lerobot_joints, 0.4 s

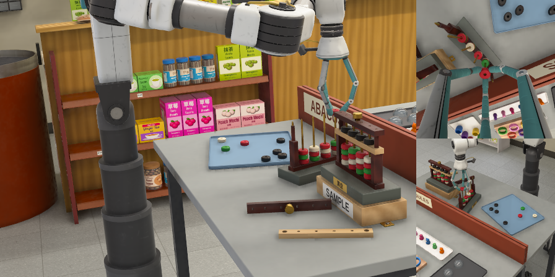R joints 75 33 -79 101 77 -95 29, 587 -108 1016, 0 0 -100, 80 60 0, 22, tips 0 -17 199, 13 7 199, -17 9 199. Torso joints 485. Base. Camera -76 -1769 1468, 18 95 -28, 98 -20 -8
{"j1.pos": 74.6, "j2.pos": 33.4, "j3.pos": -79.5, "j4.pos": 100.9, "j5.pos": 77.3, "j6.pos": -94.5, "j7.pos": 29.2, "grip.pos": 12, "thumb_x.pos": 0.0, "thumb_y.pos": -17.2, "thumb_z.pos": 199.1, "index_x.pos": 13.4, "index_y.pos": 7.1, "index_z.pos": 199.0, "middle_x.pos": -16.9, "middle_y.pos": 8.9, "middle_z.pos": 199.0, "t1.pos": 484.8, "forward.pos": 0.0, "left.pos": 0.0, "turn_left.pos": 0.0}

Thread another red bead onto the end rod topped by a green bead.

{"j1.pos": 71.0, "j2.pos": 32.8, "j3.pos": -82.8, "j4.pos": 98.6, "j5.pos": 73.3, "j6.pos": -89.5, "j7.pos": 28.2, "grip.pos": 4, "thumb_x.pos": -1.0, "thumb_y.pos": -3.3, "thumb_z.pos": 195.1, "index_x.pos": 0.2, "index_y.pos": -1.9, "index_z.pos": 194.0, "middle_x.pos": 0.1, "middle_y.pos": -3.1, "middle_z.pos": 191.0, "t1.pos": 485.3, "forward.pos": 0.0, "left.pos": 0.2, "turn_left.pos": 0.0}
